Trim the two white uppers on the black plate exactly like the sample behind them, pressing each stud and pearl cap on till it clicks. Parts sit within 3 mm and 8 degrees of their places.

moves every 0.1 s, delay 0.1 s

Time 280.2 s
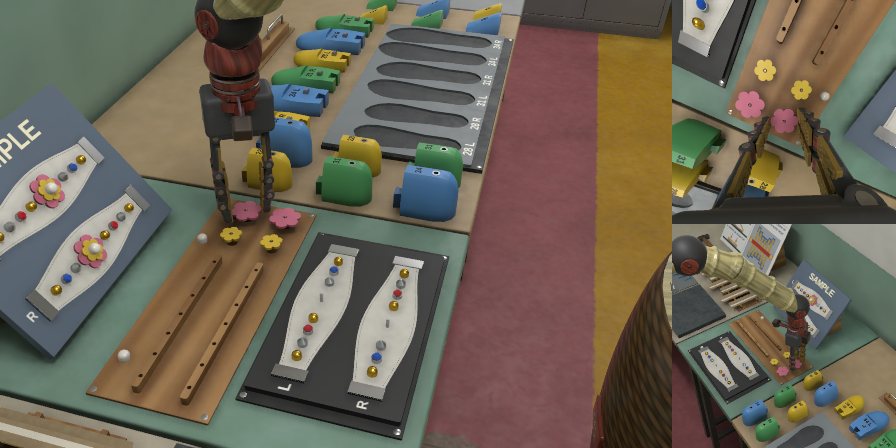C537 R470657465500600500403500477043e536519416

hold
hold
hold
R501495498
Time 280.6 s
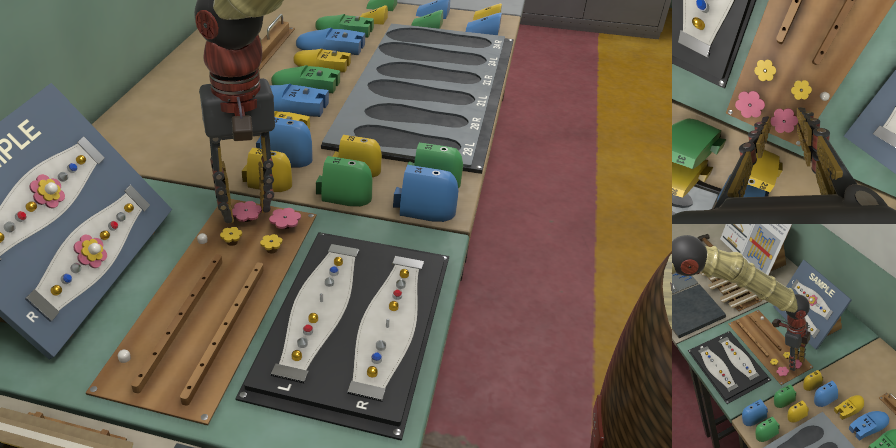C537 R470657465500600500403500477042e536519416

R501490498
R502485497
R504482494
R508484488
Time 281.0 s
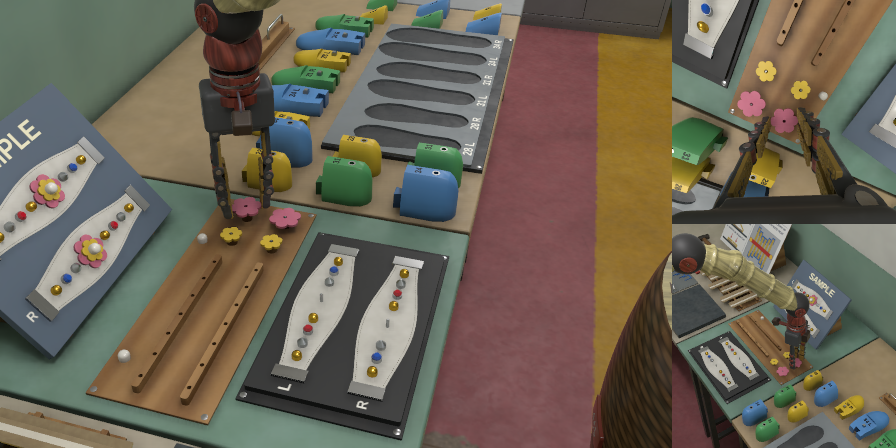C537 R470653464499600500403499477042e537516415

R512488481
R517493473
R520496466
R524498460500500499500
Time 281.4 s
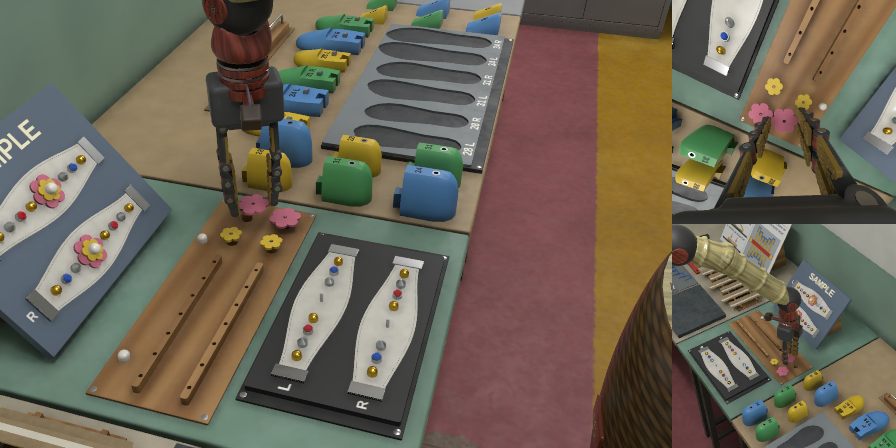C537 R474650457499600500403499477042e540510411

R527498457
R528498455
R528499455
R526500457
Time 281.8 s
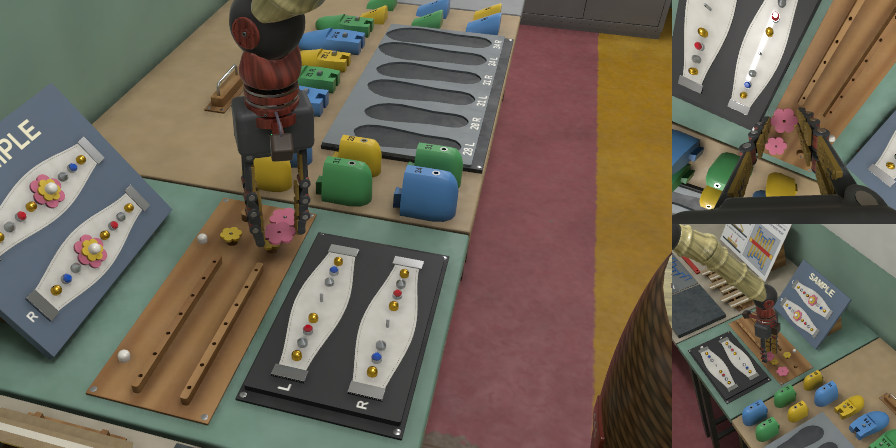C537 R486650438500600501403500477042e546499400

R524501460
R521502466
R517503474
R512503483
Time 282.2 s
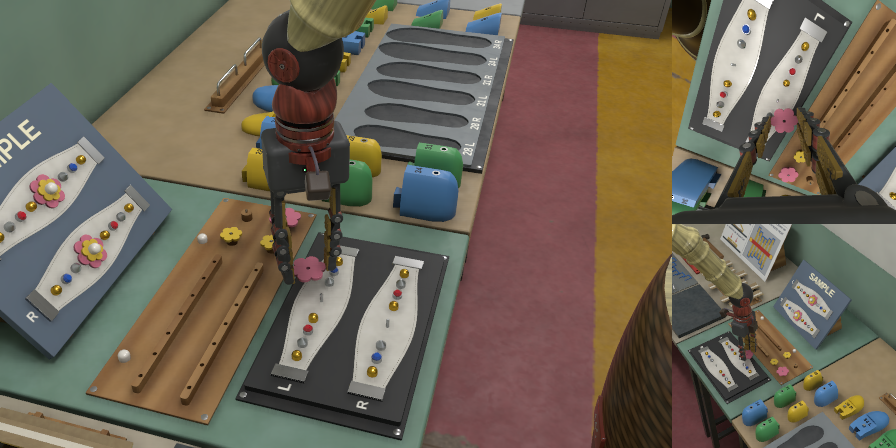C537 R495651422500600501403500477042e549495393

R507501489
hold
hold
hold
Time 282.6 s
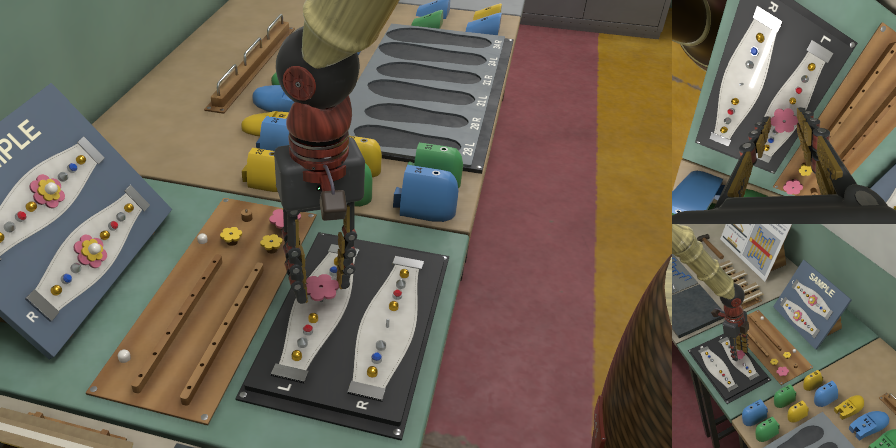C537 R497652418500600500403500477042e550494392

hold
hold
R502499501
hold
hold
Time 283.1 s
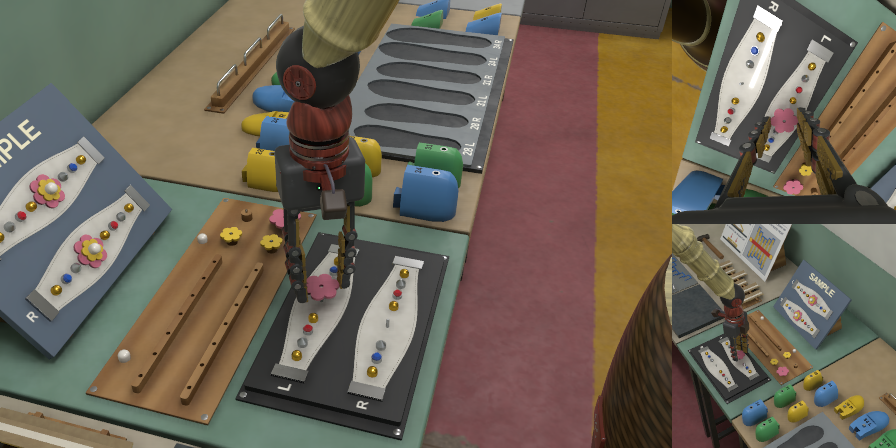C537 R497652419500600500403500477042e550494392

hold
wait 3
R500501500
R500503500
R500504499
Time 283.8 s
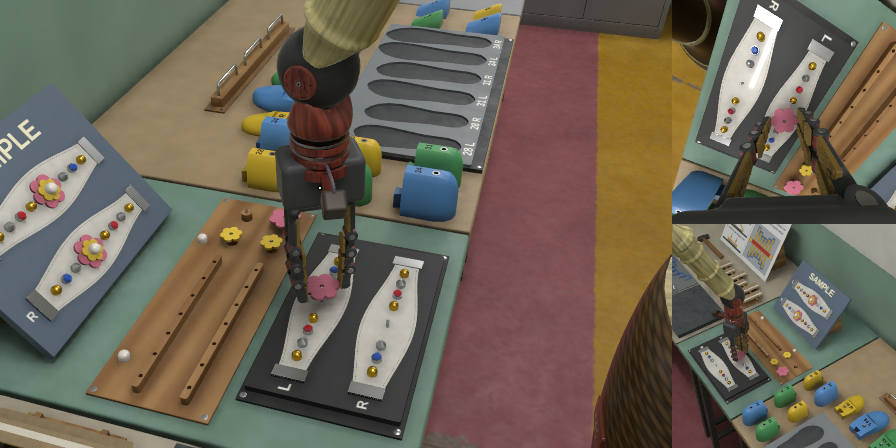C537 R497652419500600500403500477042e550494392

R501503499
R501504500
R501504500
R501505500
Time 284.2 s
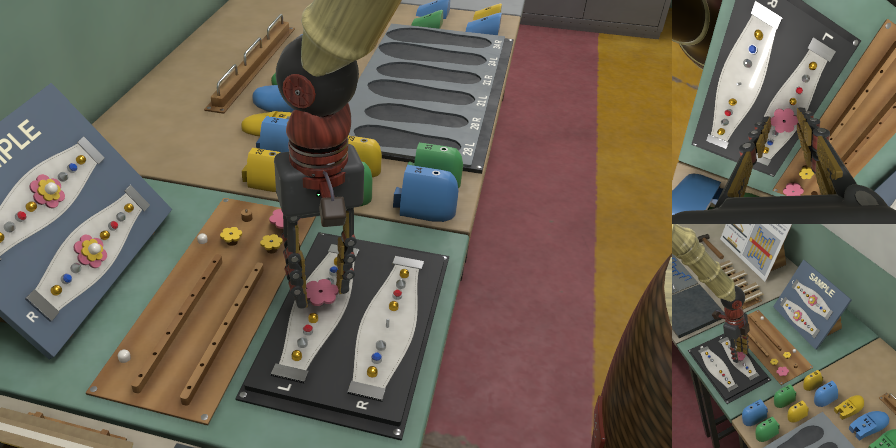C537 R497654419500600500403500477042e548496393

R501506500
R501504500
R501501500
R500499500
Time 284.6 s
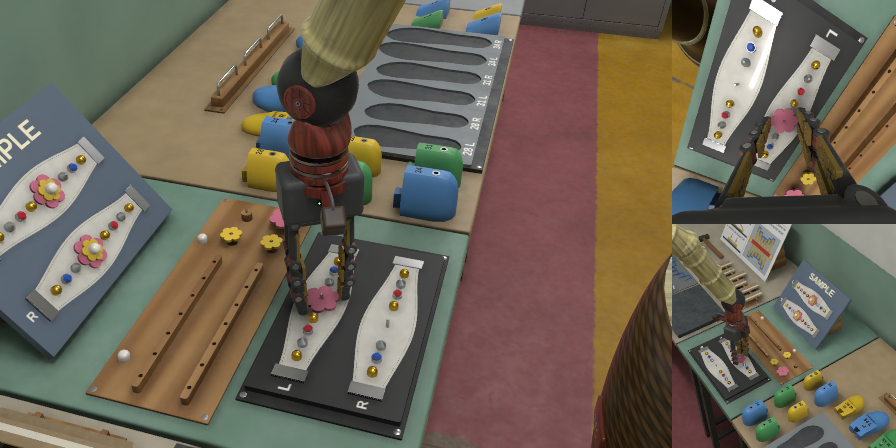C537 R497657419500600500403500477042e547498393

hold
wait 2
R501499500500500500510
R501499500500500500507
hold
